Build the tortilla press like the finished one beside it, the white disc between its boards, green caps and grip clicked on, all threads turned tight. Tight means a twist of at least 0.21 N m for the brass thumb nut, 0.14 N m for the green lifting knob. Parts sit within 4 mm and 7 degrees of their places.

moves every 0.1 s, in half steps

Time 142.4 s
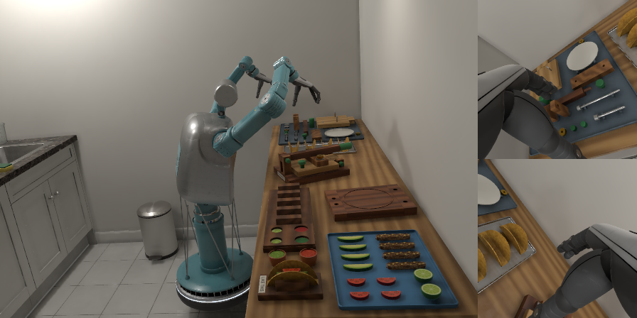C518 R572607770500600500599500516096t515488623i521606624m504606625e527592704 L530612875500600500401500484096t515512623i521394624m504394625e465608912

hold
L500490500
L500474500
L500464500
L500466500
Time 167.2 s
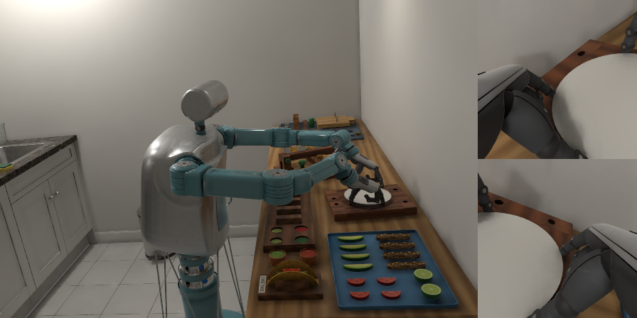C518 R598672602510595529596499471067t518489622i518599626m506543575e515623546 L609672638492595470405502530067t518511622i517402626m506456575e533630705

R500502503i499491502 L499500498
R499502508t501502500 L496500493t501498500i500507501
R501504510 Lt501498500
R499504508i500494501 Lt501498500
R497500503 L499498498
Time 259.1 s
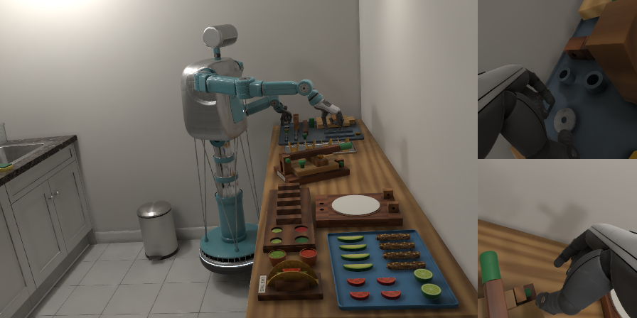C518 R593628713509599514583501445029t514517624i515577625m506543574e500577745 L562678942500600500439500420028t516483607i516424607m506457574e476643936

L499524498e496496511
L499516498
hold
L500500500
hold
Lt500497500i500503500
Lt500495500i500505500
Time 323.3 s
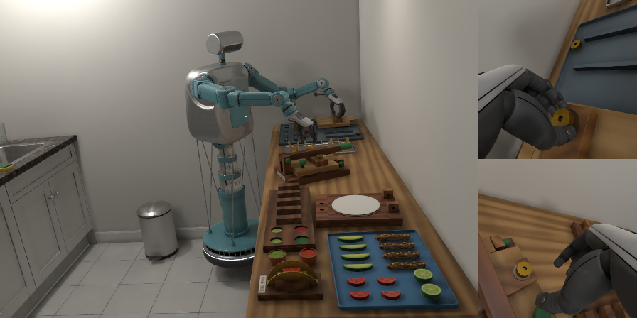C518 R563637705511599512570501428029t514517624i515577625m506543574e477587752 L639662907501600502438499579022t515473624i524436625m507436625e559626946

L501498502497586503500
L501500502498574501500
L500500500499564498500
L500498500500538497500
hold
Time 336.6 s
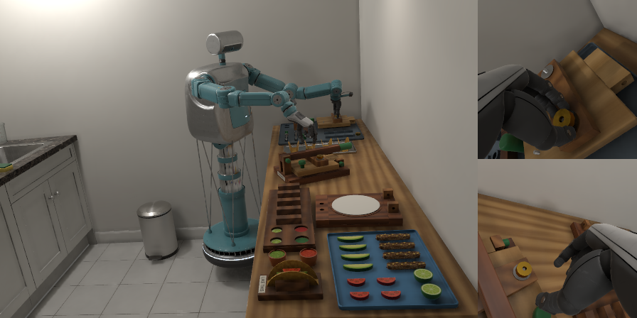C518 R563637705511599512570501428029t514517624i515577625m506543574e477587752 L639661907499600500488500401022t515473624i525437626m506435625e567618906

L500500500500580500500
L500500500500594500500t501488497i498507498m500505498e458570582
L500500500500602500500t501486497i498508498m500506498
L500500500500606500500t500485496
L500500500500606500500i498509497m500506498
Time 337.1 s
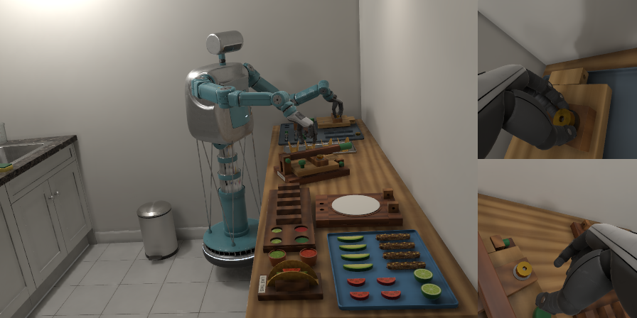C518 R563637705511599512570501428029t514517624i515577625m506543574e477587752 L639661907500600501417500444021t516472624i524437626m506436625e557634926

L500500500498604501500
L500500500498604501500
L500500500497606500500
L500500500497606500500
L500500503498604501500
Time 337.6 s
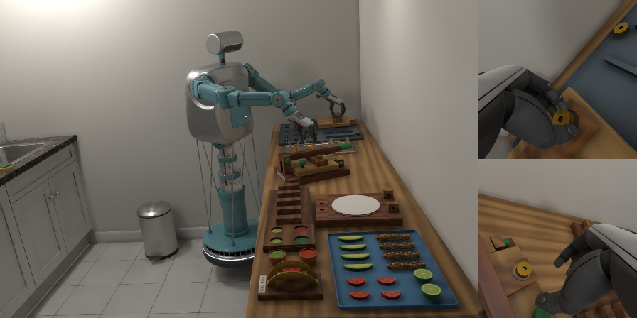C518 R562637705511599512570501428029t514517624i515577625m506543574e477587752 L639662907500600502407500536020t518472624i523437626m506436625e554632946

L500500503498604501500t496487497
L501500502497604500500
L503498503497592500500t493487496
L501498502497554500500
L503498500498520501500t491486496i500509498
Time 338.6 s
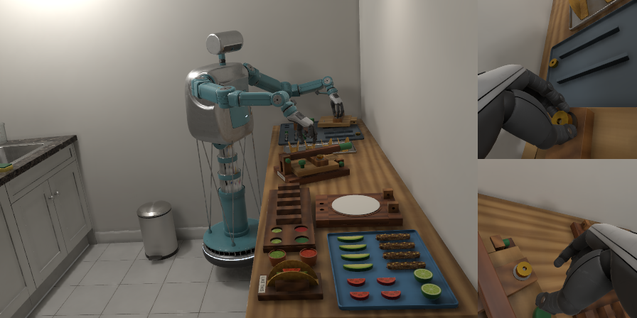C518 R563637705511599512570501428029t514517624i515577625m506543574e477587752 L639661907501600500462501592020t518472624i524439625m505435625e563620945

Lt502501500i500498500m500499500
Lt501502500i500498500m500498500
Lt500502500i500497500m500498500
Lt499506500i500491500m500494500
Lt498507500i500489500m501492500
Lt497505500m501494500
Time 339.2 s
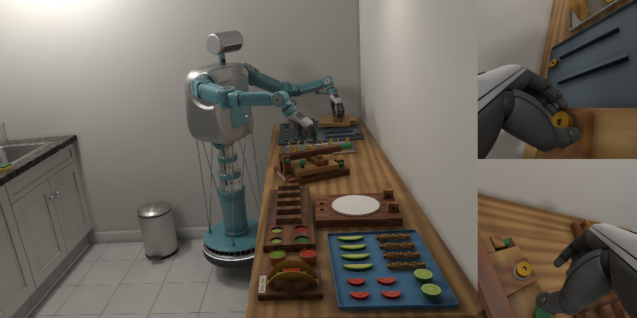C518 R563637705511599512570501428029t514517624i515577625m506543574e477587752 L639661907501600500462501593034t519478625i524430625m505429625e564620945

hold
Lt498501500
hold
Lt499500500
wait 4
L500502500
L500504500
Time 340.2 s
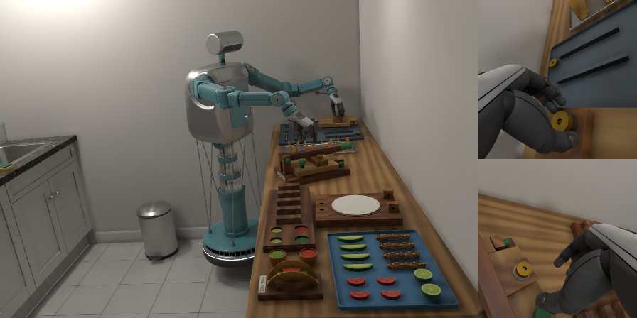C518 R563637705511599512570501428029t514517624i515577625m506543574e477587752 L639662907501600500462501593040t516481625i524426625m506426625e564620945

hold
hold
R500498500 L500496500
R500484500 L499478498
R500468500 L496458493
R500462500 L483446472
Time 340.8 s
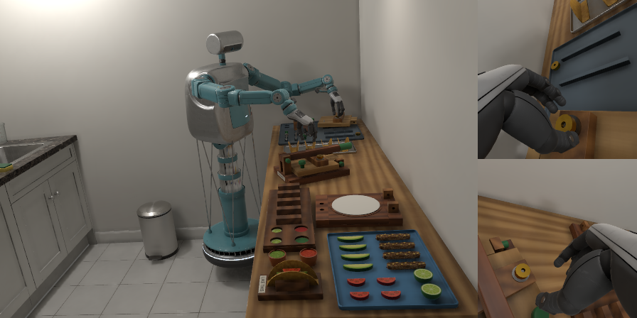C518 R563633705511599512570501428029t514517624i515577625m506543574e477586752 L639657906501600500462501593040t516481625i524426625m506426625e564620945

R500470500 L469440450
R500482500 L463442437
L463446437
L471458451
L479470467
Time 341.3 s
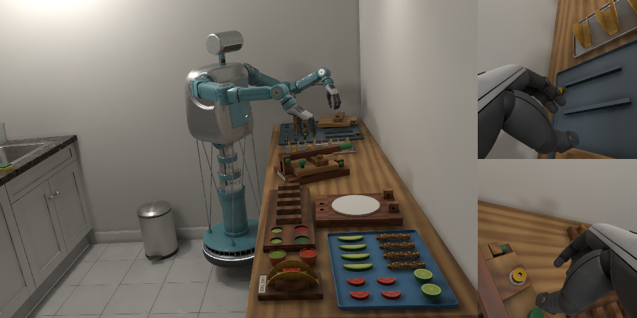C518 R562629705511599512570501428029t514517624i515577625m506543574e476584752 L630643892501600500462500592040t515481625i524426625m506426625e564620944

L490486482
L496496493
hold
hold
B500499501
B502491507
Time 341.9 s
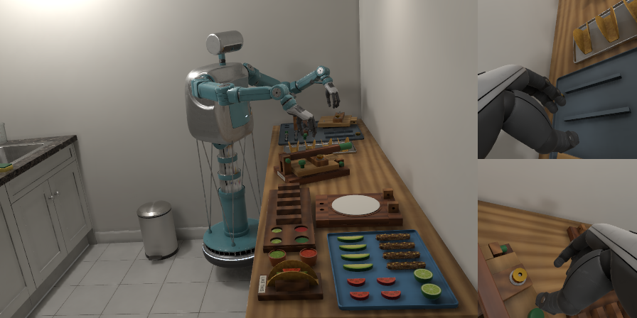C518 R563629705511599512570501428029t514517624i515577625m506543574e477584752 L628641890501600500462501592040t515481625i524426625m506426625e564620944

B506478519
B511464531
B514453539
B516448543
B516449543
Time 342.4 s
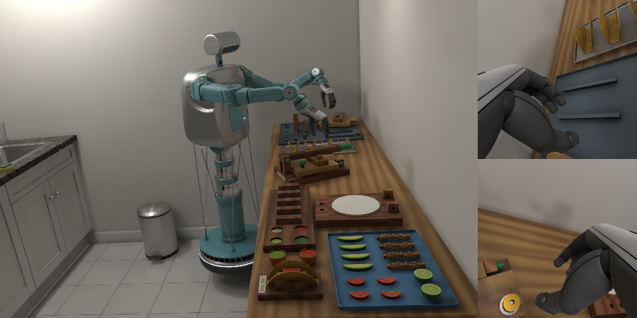C518 R577629698510599513578501437029t514517624i515577625m506543574e487584734 L621641889501600500451501587040t515481625i524426625m506426625e550620935

B514455539
B510466530
B506480517
hold
hold
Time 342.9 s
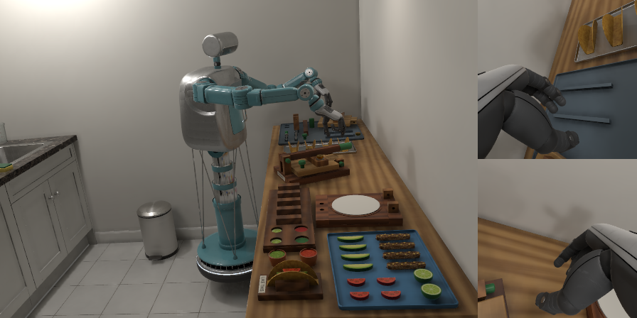C518 R590629693508599514583501445029t514517624i515577625m506543574e496584721 L615641887501600500443500582040t515481625i524426625m506426625e540620927

hold
hold
hold
L500500500
hold
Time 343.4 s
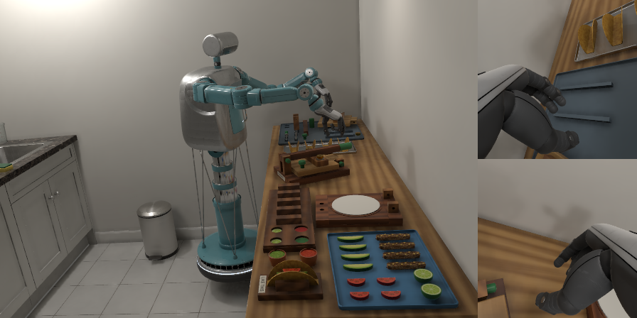C518 R590629693509599514583501444029t514517624i515577625m506543574e496584721 L615641888501600500443501582040t515481625i524426625m506426625e541620927

hold
hold
hold
R500508500e502508499 L500508500e500506503
R500526500e500526494 L500524500e502520506
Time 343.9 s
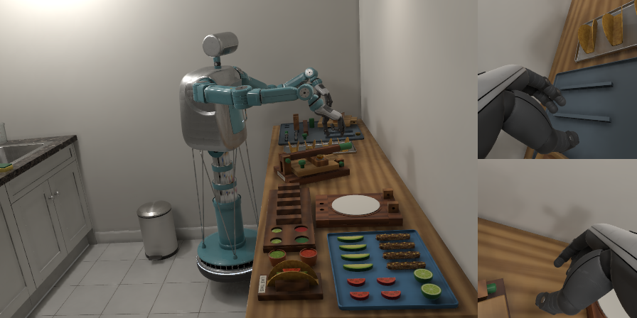C518 R590630693509599514583501445029t514517624i515577625m506543574e496584721 L615642888501600500443501582040t515481625i524426625m506426625e541621927

R502544499e499542490 L502542499e502536509
R502554499e499550487 L502552499e501544510
R502550499e497548487 L501550502e501542510
R500542500500500500500e497544487 L498542501500500500500e502538509
R498536501e497542487 L500538500e502538509
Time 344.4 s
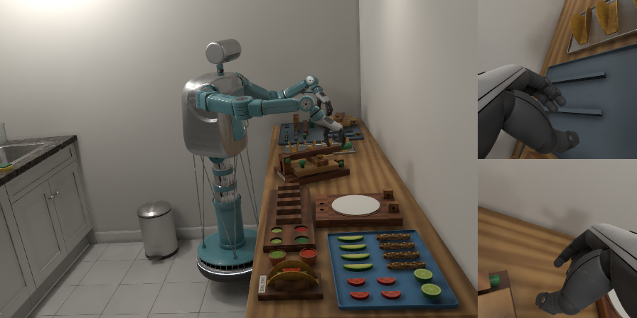C518 R590642693508599514583501445029t514517624i515577625m506543574e495596718 L615654888501600500443500582040t515481625i524426625m506426625e541631930

R500530500e494540484 L500532500e504536510
R499518498e494534484 L500520500e505530512
R498504501 Le504512507
L498498501
hold
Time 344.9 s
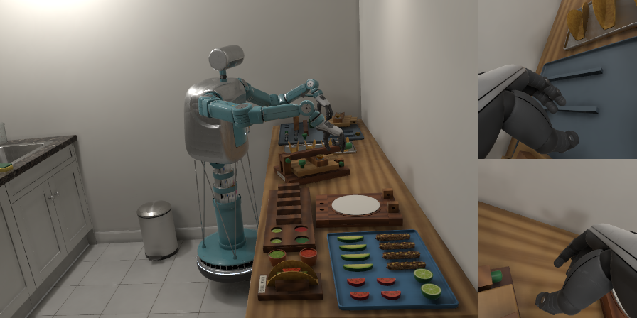C518 R590646693509599514583501445029t514517624i515577625m506543574e494602715 L615658888501600500443501582040t515481625i524426625m506426625e542636932

hold
L502502499
L507500505500496500500t500505500i500495500m500495500
L518498521500488500500t500510500i500490500m500489500
L533494540500478500500t500515500i500485500m500485500
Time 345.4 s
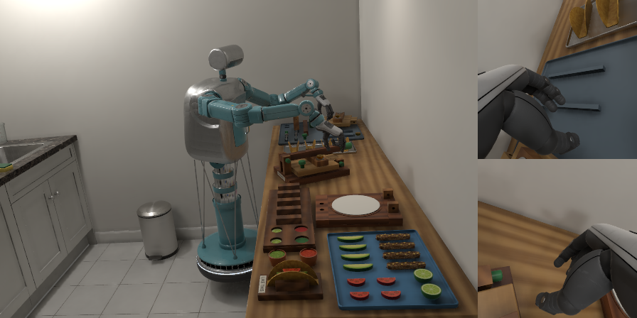C518 R590646693508599514583501445029t514517624i515577625m506543574e494603715 L617658890501600500440500580048t515484625i524421625m506421625e542636932

L547492557500470500500m500488500
L558490569500464500500
L560490575500460500500
L562490576500458500500
L564490577500458500500
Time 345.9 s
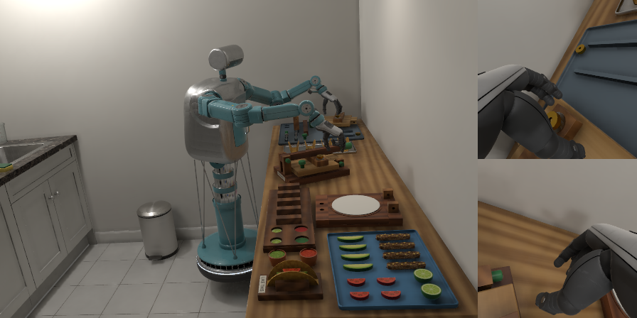C518 R590646693508599514583501445029t514517624i515577625m506543574e494603715 L632656908500600500417500556071t515496625i524410625m506410625e546630931

L563490575502460499500
L558494569502464499500
L543506552502472499500
L524522527502484499500
L509526508
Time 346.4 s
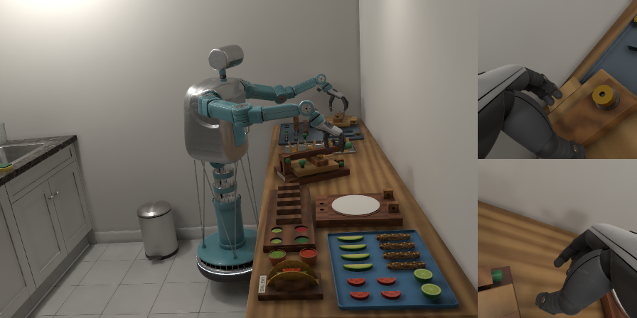C518 R590646693508599514583501445029t514517624i515577625m506543574e494603715 L644656923500600499405500531071t515496625i524410625m506410625e553622926

L503516500
hold
hold
L498522501
L498544501
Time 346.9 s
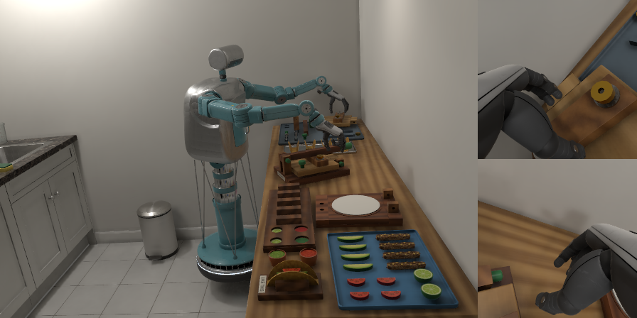C518 R590646693508599514583501445029t514517624i515577625m506543574e494603715 L644660923500600500405500531071t515496625i524410625m506410625e552624926

L500548500
L500538500500498500500
L500522500
hold
L500502500
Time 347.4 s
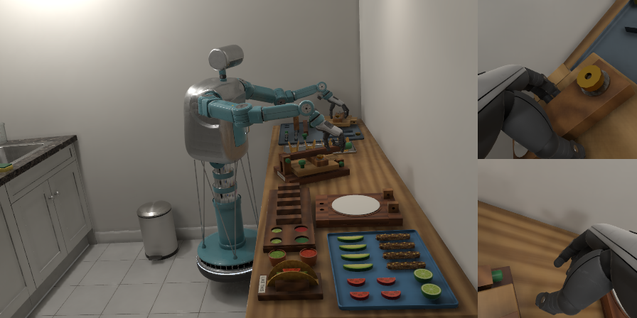C518 R590646693508599514583501445029t514517624i515577625m506543574e494603715 L644668923500600500405500530071t515496625i524410625m506410625e552627925

hold
Lt500498500i500503500m500503500
Lt500496500i500505500m500505500
Lt500495500i500505500m500505500
Lt500496500i500505500m500505500
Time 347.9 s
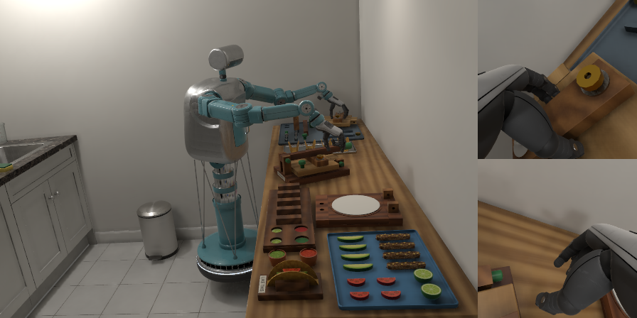C518 R590646693508599514583501445029t514517624i515577625m506543574e494603715 L644668923500600500405500530063t515493625i524415625m506414625e552627925

Lt500496500i500505500m500505500
Lt500496500i500505500m500505500
Lt500496500i499500500m501500500
Lt500496500i500499500m500499500
Lt500496500
Lt500496500
Lt499496500
